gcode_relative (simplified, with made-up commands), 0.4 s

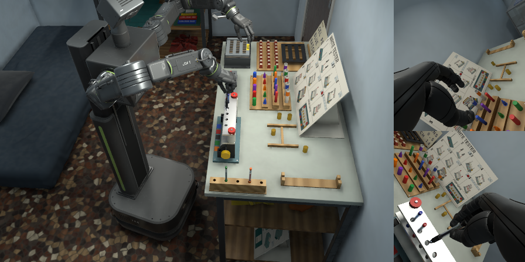R 470 29 285, 0 0 -100, 81 59 0, 0, tips 12 33 104, 20 47 106, 5 45 104, -9 34 52, -18 33 47. L 438 375 293, 31 -15 -94, -85 40 -34, 41, tips 12 -13 104, 20 -66 105, 5 -66 105, -8 -34 55, -18 -33 50. Base. Camera 831 -978 1190, -31 62 -72, 92 38 -7

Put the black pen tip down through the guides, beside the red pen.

T1 G91 G1 X-1.6 Y-1.8 Z-8.8 A1.9 B-1.5 C-0.5 S0.0
